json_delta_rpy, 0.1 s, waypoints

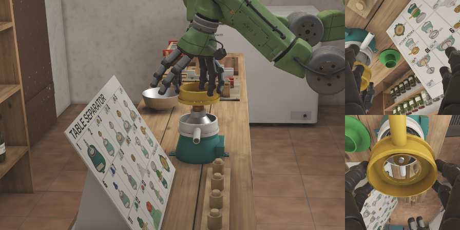R 513 -57 196, 1 31 -95, -100 4 0, 96, tips 19 -57 148, 18 55 148, -18 56 147, -18 -56 147. L 541 118 249, 34 -6 -94, 73 65 22, 126, tips 18 74 147, 18 -74 146, -18 -74 146, -18 74 146. Base. Camera 444 1362 594, 10 -94 -32, -100 -9 -3

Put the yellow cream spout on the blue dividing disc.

{"right": {"position": {"x": 2.2, "y": -1.4, "z": -22.7}, "rotation": {"roll": -0.3, "pitch": 0.3, "yaw": -0.3}, "grip": 0.65, "thumb": {"thumb_x": -0.1, "thumb_y": 9.5, "thumb_z": 0.9}, "index": {"index_x": 0.0, "index_y": -18.8, "index_z": 0.1}, "middle": {"middle_x": 0.0, "middle_y": -21.0, "middle_z": 0.5}, "ring": {"ring_x": 0.0, "ring_y": 24.5, "ring_z": 0.0}}, "left": {"position": {"x": 0.0, "y": 0.4, "z": -0.1}, "rotation": {"roll": 0.1, "pitch": 0.1, "yaw": -0.3}, "thumb": {"thumb_x": 0.1, "thumb_y": -0.5, "thumb_z": 0.1}, "index": {"index_x": 0.0, "index_y": 0.4, "index_z": -0.1}, "middle": {"middle_x": 0.0, "middle_y": 0.4, "middle_z": -0.1}, "ring": {"ring_x": 0.0, "ring_y": -0.3, "ring_z": 0.0}}, "base": {"forward": -0.1, "left": 0.6, "turn_left": 0.0}}
